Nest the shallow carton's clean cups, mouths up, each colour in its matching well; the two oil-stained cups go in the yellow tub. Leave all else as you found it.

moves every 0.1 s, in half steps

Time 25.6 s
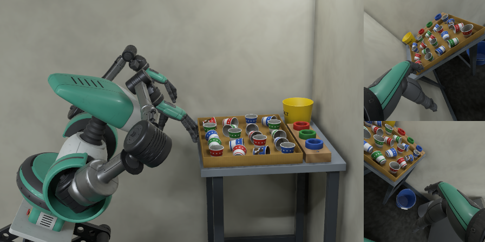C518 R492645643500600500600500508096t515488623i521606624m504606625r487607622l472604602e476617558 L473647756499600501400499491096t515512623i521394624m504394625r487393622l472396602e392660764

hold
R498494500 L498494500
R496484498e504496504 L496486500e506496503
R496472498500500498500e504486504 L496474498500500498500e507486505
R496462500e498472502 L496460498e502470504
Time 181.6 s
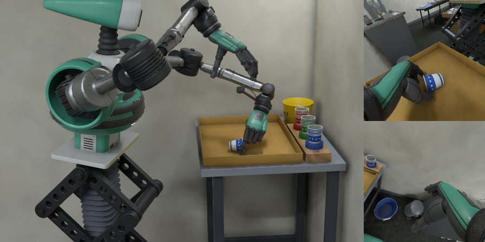C518 R536590620500600500596500472096t515488623i521606624m504606625r487607622l472604602e479565552 L551681712464593506519501598029t515484624i515424625m506456570r490459562l479461556e503609758

L500498500500500498500m500500497
L508490497499500492500t501494499m500500497r499499498l500499498
L518482496498500482500
L527472493495500474500
L533466491495498468500
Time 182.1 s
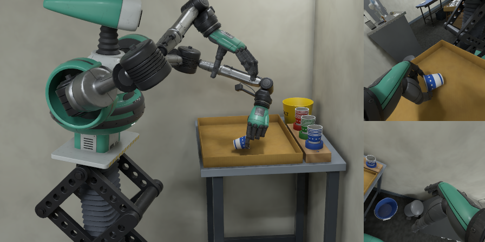C518 R536590620500600500596500472096t515488623i521606624m504606625r487607622l472604602e479565552 L556677711477597504519500598027t515482624i515424626m506456566r490459560l478460554e501607759

L541462488494498464500
L547458489492500463500
L553456486492500461500
L557454486494500460500t500495500i501507499r500500499
L559452484494500460500
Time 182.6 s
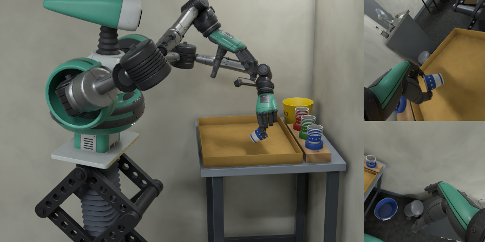C518 R536590620500600500596500472096t515488623i521606624m504606625r487607622l472604602e479565552 L571666707512599498518500598026t515482624i515425625m506456566r490459559l478460554e498603762

L561450484492498461500
L565452483492498461500
L565454483494500460500
L565456483494500460500
L565460483492500459500
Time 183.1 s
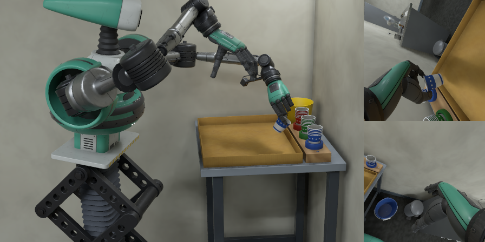C518 R536590620500600500596500472096t515488623i521606624m504606625r487607622l472604602e479565552 L589653702546588492518500598026t515482624i515426625m506456566r490459559l478460554e499603762

L563466483492500459500e504498498
L561470484494500460500t499494499
L557474486494498460500
L551480489492498461500
L545488489492500463500
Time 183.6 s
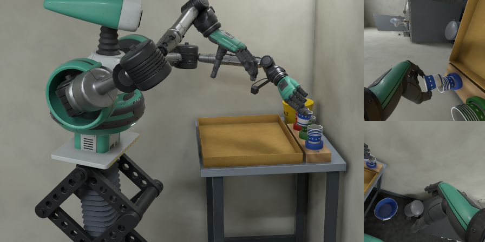C518 R536590620500600500596500472096t515488623i521606624m504606625r487607622l472604602e479566552 L606646698574566487517500598025t514481624i515426625m506456566r490459559l478460554e500604761

L541496490495500466500
L533502493495498470500
L524504496496498478500t501495499
L512502497499500488500
hold
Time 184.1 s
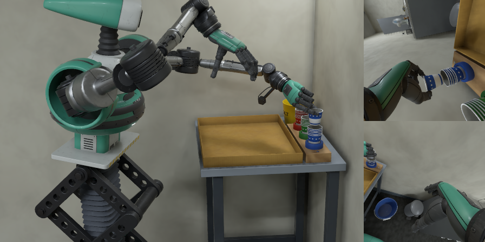C518 R536590620500600500596500472096t515488623i521606624m504606625r487607622l472604602e479566552 L613646696585550485517500598025t515481624i515426625m506456566r490459559l478460554e502608759

L500500500500500498500
hold
hold
hold
L504502502498500504500
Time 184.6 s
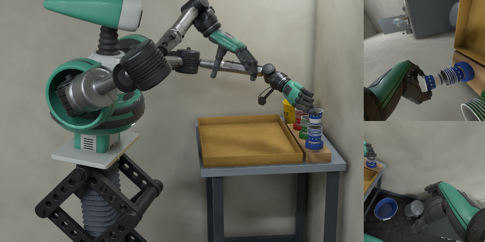C518 R536590620500600500596500472096t515488623i521606624m504606625r487607622l472604602e479566552 L613646696585550485517500599024t515481624i515426625m506456566r490459559l478460554e501608759

L506510501497500508500
L506522501
L502534500
L500540500
L500540500t501497500i500504500
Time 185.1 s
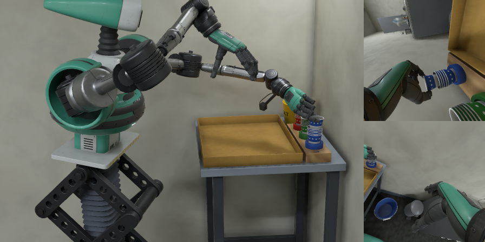C518 R536590620500600500596500472096t515488623i521606624m504606625r487607622l472604602e479566552 L614653696583553484517502598024t515481624i515426625m506456566r490459559l478460554e503611757

L500532500t500499500i500501500
L500522500t500501500i500499500
L500512500t500501500i500498500
Lt500502500i500498500
Lt500503500i500498500
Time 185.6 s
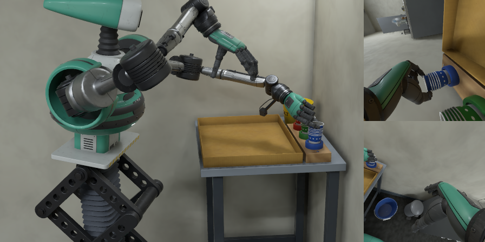C518 R536590620500600500596500472096t515488623i521606624m504606625r487607622l472604602e479566552 L614658696584553484517502599028t515483624i515424626m506456566r490459559l478460554e503614756

Lt500506500i500495500m500500501r500500501l500500501
Lt500508500i500492500m500500504r500500502l500501502
Lm500500506l500501504
L492496501m500500505r500500502l501501504e497488506
L476488504m500500504r500500502
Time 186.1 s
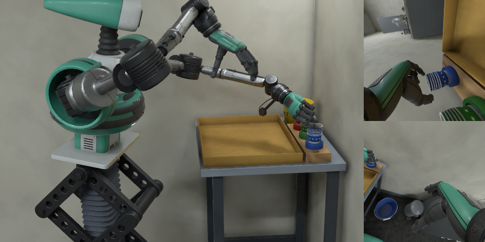C518 R537590620500600500596500472096t515488623i521606624m504606625r487607622l472604602e479566552 L613657696583553484517502599040t515491624i515416626m506456572r490459562l478461558e503613756

L459478508i500499500r500500502
L443474510r500500502l500500501
L433468511r500500502l500500501
L425466512r500500502
L421464512
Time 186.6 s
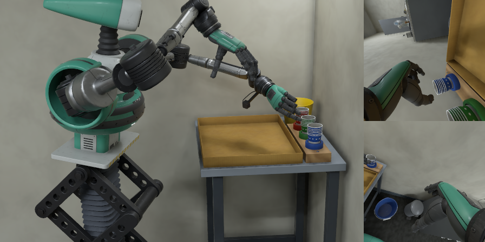C518 R536590620500600500596500472096t515488623i521606624m504606625r487607622l472604602e479565552 L596650699584553485517502599041t515492624i515415626m506456574r490459565l478461559e491603766

L421464512r500501501
L423464512r500501501
L429466509
L437472509e443458514
L449476509e451476509
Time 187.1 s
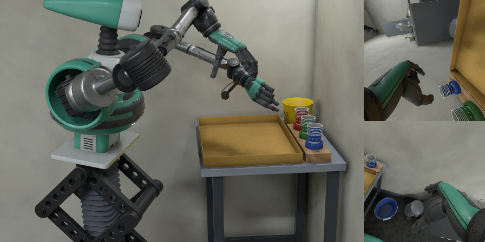C518 R536590620500600500596500472096t515488623i521606624m504606625r487607622l472604602e479565552 L577641702584553485517502599041t515492624i515415626m506456574r490460566l478461559e475588773

L466482505e466488505
L484492504
L496498500
hold
hold
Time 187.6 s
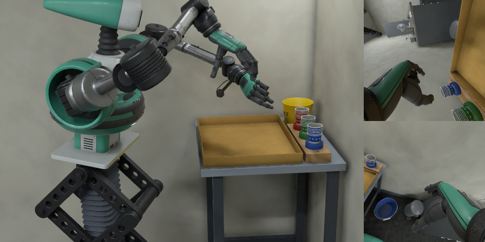C518 R536590620500600500596500472096t515488623i521606624m504606625r487607622l472604602e479566552 L574639703583553484517502599041t515492624i515415626m506456574r490460566l478461559e471586774

hold
hold
hold
hold
hold
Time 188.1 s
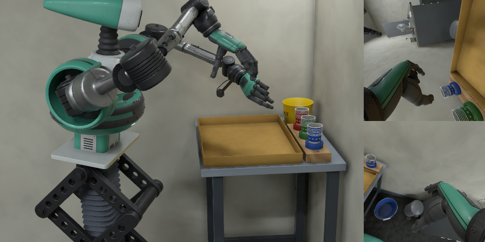C518 R536590620500600500596500472096t515488623i521606624m504606625r487607622l472604602e479565552 L574639703583553484517502599041t515492624i515415626m506456574r490460566l478461559e471586774

done
